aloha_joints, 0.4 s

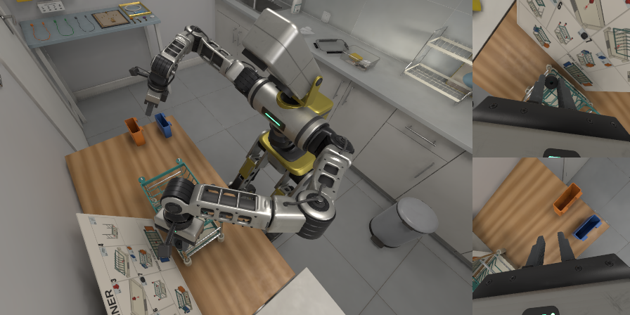R joints 138 71 -123 118 -95 90 -102, 426 -365 252, 35 -24 -91, -58 -82 0, 26. L joints 106 24 -98 70 -87 91 -106, 574 154 227, 19 10 -98, 49 -87 0, 24. Torso joints 377. Base. Camera 590 359 852, -41 -45 -79, -80 60 7
[1.853, 0.412, -1.710, 1.213, -1.526, 1.581, -1.844, 0.22, 2.415, 1.236, -2.145, 2.057, -1.665, 1.569, -1.785, 0.24, 0.377, 0.000, 0.000, 0.000]

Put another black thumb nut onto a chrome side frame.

[1.840, 0.409, -1.714, 1.211, -1.528, 1.573, -1.843, 0.00, 2.415, 1.236, -2.145, 2.057, -1.665, 1.569, -1.785, 0.24, 0.377, 0.000, 0.000, 0.000]
